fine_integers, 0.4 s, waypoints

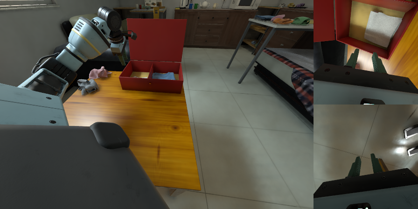R 445 -272 438, 0 2 -100, -97 26 1, 30. L 535 665 702, 21 23 -95, -67 -67 -32, 40. Base. Head 50 45. Camera 280 62 956, 45 54 -71, 77 -64 0
44550,-27216,43752,-19031,24892,198,3001,53487,66548,70168,-26181,10861,-1544,3996,0,0,0,8725,7862

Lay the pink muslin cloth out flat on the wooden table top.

44580,-27191,43774,-19035,24896,194,3001,46144,73298,69965,-25078,11681,917,3996,0,-2,-2,8705,7862
